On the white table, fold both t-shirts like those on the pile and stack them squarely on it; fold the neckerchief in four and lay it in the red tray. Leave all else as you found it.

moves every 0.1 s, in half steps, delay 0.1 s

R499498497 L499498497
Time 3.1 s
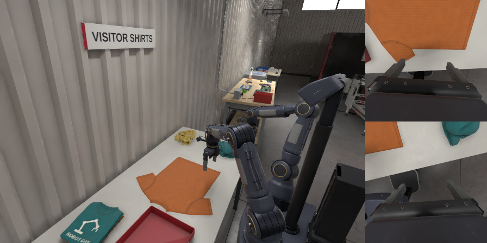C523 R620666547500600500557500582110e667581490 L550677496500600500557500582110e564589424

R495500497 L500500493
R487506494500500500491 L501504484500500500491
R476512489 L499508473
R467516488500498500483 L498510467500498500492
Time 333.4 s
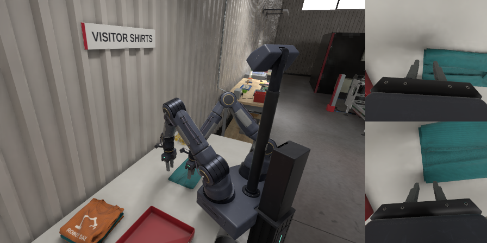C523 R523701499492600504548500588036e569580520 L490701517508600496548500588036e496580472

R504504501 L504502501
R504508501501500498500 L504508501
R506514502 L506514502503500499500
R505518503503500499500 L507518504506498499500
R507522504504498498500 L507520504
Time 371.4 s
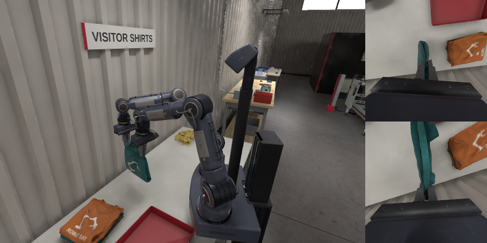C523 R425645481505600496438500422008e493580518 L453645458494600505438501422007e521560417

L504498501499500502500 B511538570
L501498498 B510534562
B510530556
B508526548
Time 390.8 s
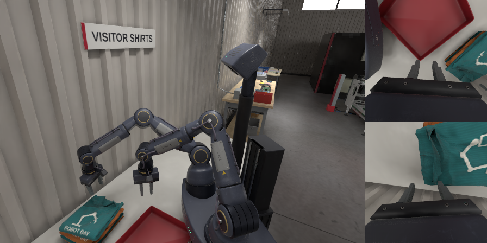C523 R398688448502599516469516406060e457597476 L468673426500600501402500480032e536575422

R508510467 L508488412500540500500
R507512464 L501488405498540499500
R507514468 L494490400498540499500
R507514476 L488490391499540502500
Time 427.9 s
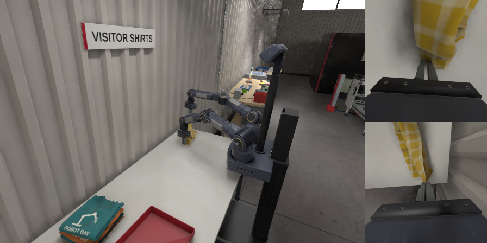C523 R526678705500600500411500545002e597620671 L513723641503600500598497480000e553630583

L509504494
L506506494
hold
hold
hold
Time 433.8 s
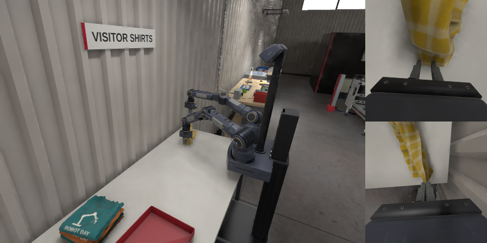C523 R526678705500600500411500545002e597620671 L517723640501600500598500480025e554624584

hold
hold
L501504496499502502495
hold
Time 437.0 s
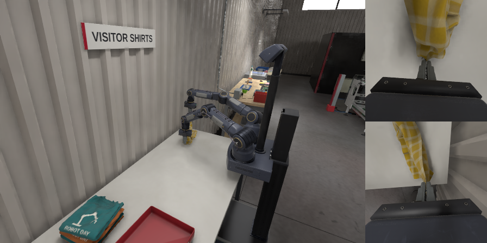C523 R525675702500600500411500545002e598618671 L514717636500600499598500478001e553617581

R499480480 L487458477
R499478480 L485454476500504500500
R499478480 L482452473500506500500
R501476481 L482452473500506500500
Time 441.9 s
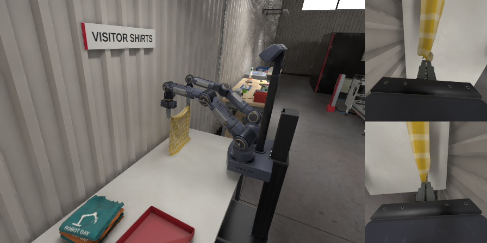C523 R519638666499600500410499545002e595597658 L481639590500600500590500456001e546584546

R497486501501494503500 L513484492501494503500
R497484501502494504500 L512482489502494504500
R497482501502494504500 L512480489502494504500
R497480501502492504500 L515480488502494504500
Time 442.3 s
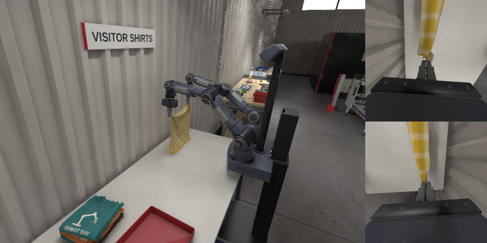C523 R518635666497600501409497541002e595596656 L483635588498600501591502459001e549579543

R496482502502492504500 L514480490502494504500
R496482502502494504500 L514480490502492504500e519484496
R496482502502494504500 L515478488501492506500e519482496
R497482501501492506500 L515478488501494506500
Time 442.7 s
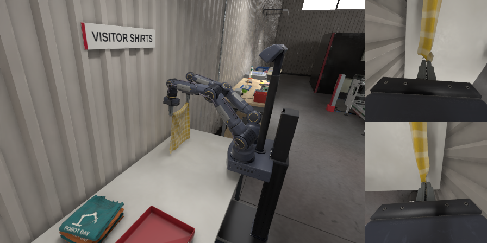C523 R516631667494600502407494536002e594596655 L485631587495600502593506464001e554574540

R497482501501492506500 L514480490502494504500
R496482502502494504500 L514482490501494503500
R497484501502496504500 L511484491501494503500
R497488501502496504500 L508486491501496503500
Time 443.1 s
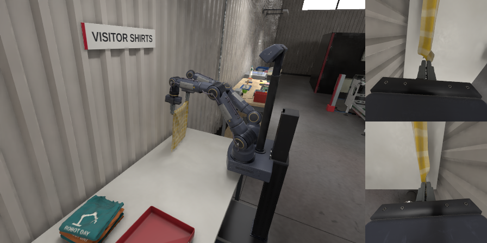C523 R515627668491600503405491531002e593595653 L488628585492600502595509469001e558571537

R500490500502496501500 L509490494501498503500
R500492500502496501500 L508492496501498503500
hold
hold
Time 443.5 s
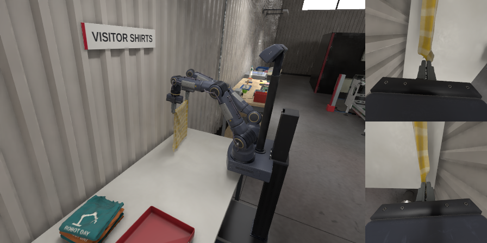C523 R514626668490599503405489528002e593595653 L489626584490599503595511471001e559569536

hold
hold
hold
R504498501 L502498497
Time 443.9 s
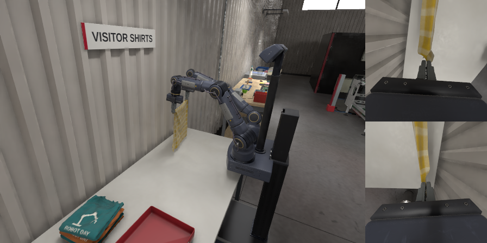C523 R514626668490599503405489528002e593595653 L489626584490599503595510471001e559569536

hold
hold
R503500499500500500500
hold
hold
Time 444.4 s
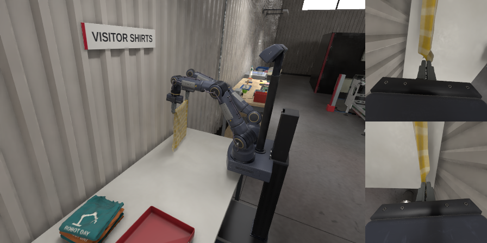C523 R514626668490599503405489528002e593595653 L489626584490599503595510471001e559569536

hold
hold
hold
hold
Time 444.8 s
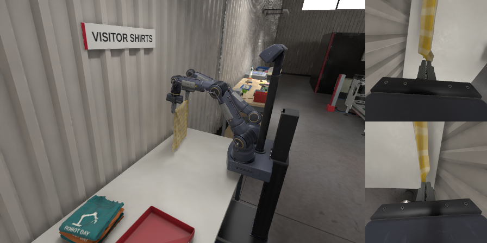C523 R514626668490599503405489528002e593595653 L489626584490599503595510471001e559569536

R507502497 L504504498
R511504495 L507508497
R513508494501500503500 L508514498
R516512494 L509518497501500503500
R520516492501500503500 L512522496
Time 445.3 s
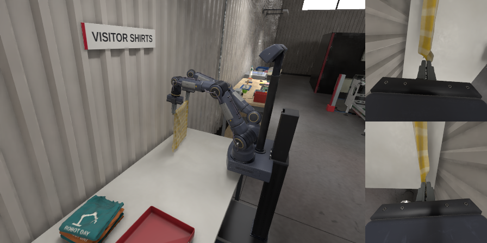C523 R516627667489599504405488528002e598593657 L490628584490599503595511471001e560569535

R525516488501500503500 L515526496501498503500
R528518487501500503500e536498529 L521530494501498503500
R529522488501500503500 L523532494502500504500
R532524488501500503500 L526530493502500504500
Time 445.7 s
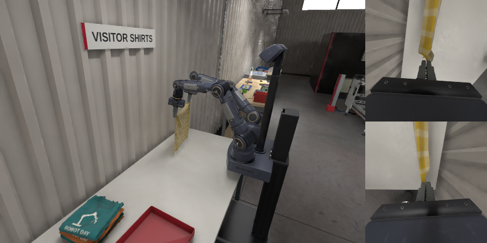C523 R521632665487599504405486528002e606592663 L493634583488599503595513472001e563566533

R536524486501500503500 L530530491501500503500
R538522487501500503500 L534526489501500503500
R537524488501500503500 L538526487501500503500
R535522490501500503500 L539524488501500503500
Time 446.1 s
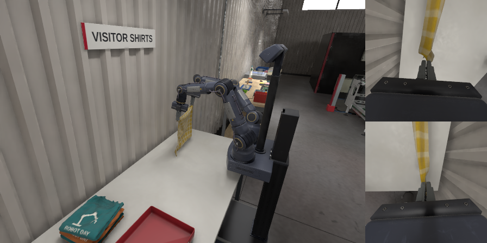C523 R528637663485599505405484528002e616589667 L499641581485599504595515472001e567564529

R535524490 L540526486501500503500
R537526488499500502500 L540524486
R537526488 L538526487502500501500
R534526489e527500513 L537526488
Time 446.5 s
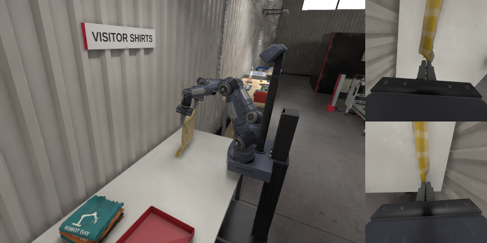C523 R535643661483599505406483528002e624587669 L508647579484599504594517472001e571561525

R534526489 L535528487
R531528489 L535528487
R531528489 L535528487
R534528489 L534528489
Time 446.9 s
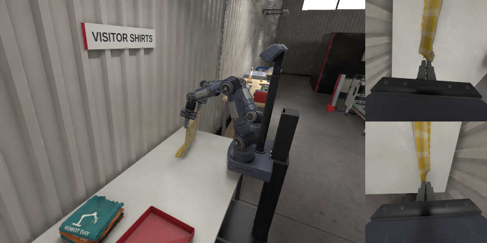C523 R542649659484599505406483528002e629586671 L515653577484599505594517472001e573560522

R534526489 L534530489
R534528489 L535532487
R533528491 L535530487
R531528489 L534528489
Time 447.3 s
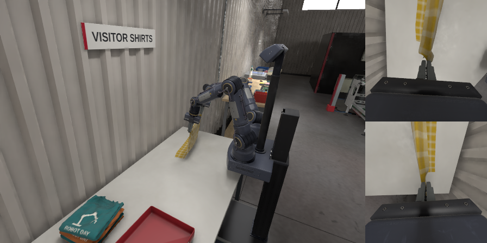C523 R549655657484599505406483529002e635585671 L522660574484599505594517472001e575559521

R532528488 L534530489
R534528489 L534532489
R533526491e518504505 L534530489
R533528491499500497500 L537528488
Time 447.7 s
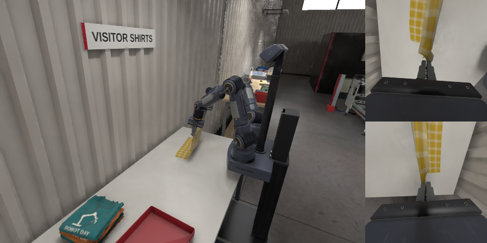C523 R555662655484599505406483529002e639584671 L529667572484599505594517472001e576559522

R532528488 L534528489499500497500
R534528489499500497500 L535530487
R532528488499500497500 L535530487499500497500
R534528489499500497500 L535530487499500497500
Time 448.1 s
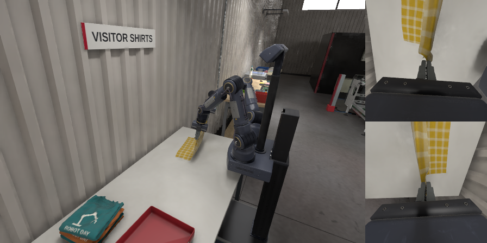C523 R562668653485599504405485529002e642584671 L536673570485599504595516472001e576559523

R534528489499500497500 L534530489e503502521
R533528491499500497500 L534530489499500497500e504502522
R533528491499500497500 L534530489499500497500
R531526489 L532528488498500496500
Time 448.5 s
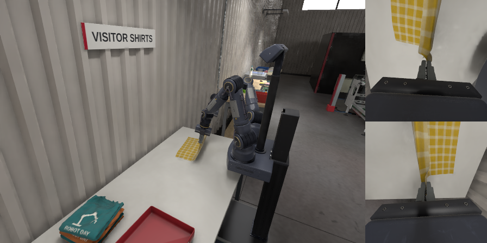C523 R569674651487599504405487529002e644584671 L543680568487599504595513472001e577559527

R529524488499500497500 L532528488
R526522491 L528524490
R523520491 L526522491499500497500
R520516492499500497500 L522518493
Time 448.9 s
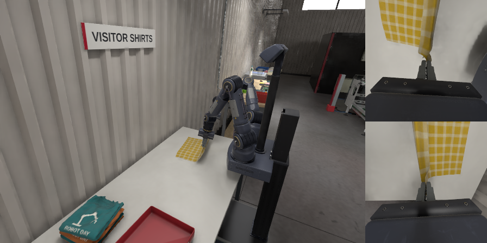C523 R574680649489599503405488529002e646584671 L549686566489599503595512471001e576560531

R517512492 L516514494
R513510494 L513510494
R511508498 L511508495
hold
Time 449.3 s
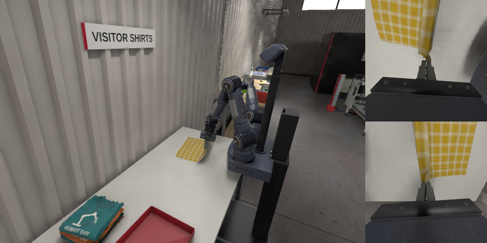C523 R578683648490599503405490529002e646584672 L552689565490599503595511472001e576560534

L502500497
hold
hold
R502498497
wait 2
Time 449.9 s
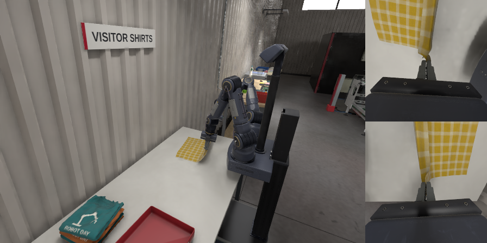C523 R578683648490599503405490529002e646584671 L553689565490599503595511472001e576560534

hold
L499500497
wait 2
L501498498
R500498500
R497498501 L497498501499500497500
R494500501499502497500 L495498504
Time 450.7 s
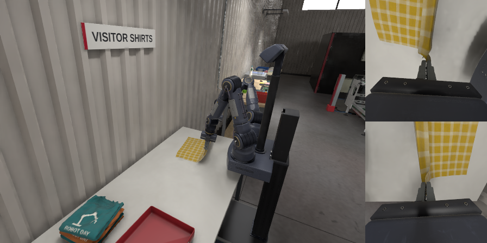C523 R578683648490599503405490529002e646584672 L552689565490600502595510472001e576561533

R492500504499504494500 L492496504499500494500
R491498506499504494500 L489496505499500494500
R486498507499506494500 L484496509500500493500
R483498508498506492500 L483496511498500492500
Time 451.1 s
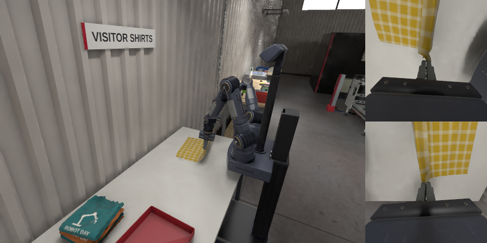C523 R575683650494600502406494532002e643587673 L550688567495600502596506472001e572562532

R479498510498506492500e474524514 L481496511497500491500
R478500512498508492500 L478498512497500491500
R477500513497510491500 L477498513498500489500
R475498512498510489500 L477498513498500489500
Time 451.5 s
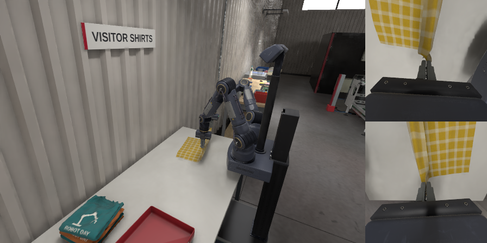C523 R570683653501600500407501538002e637591676 L545688570502600499596498471001e567564532

R475498512498508489500 L477500513498500489500
R472500513498508492500 L474500514498500489500
R472502513498510492500 L472502513497500491500
R470502513499510490500 L472502513497500491500
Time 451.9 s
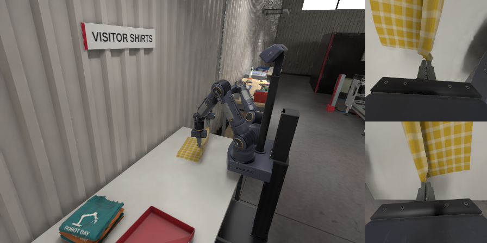C523 R564684656508600497410509544002e629595677 L539688573510599497595490472001e561568534

R470504513499510490500 L472504513497500491500
R470504513499510490500 L472506513498500492500
R470506513499510490500 L472508513498500492500
R468508512498508492500 L471508512498500492500
